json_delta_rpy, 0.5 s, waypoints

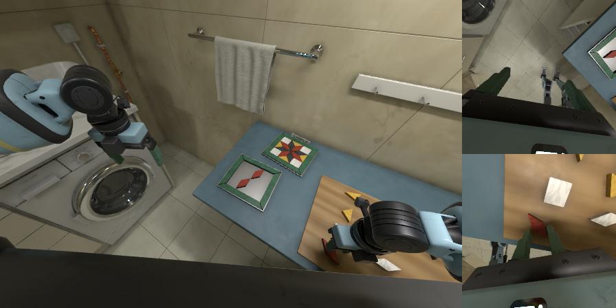R 283 -299 837, 0 0 -100, -6 -100 0, 33. L 432 286 1011, 0 0 -100, 0 -100 0, 110. Base. Camera 170 5 1355, 66 4 -75, 7 -100 0

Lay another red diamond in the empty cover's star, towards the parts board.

{"right": {"position": {"x": -1.2, "y": 1.4, "z": -30.2}, "rotation": {"roll": -0.5, "pitch": 0.0, "yaw": 0.5}, "grip": 0.37}, "base": {"forward": -0.2, "left": -0.1, "turn_left": 0.0}}
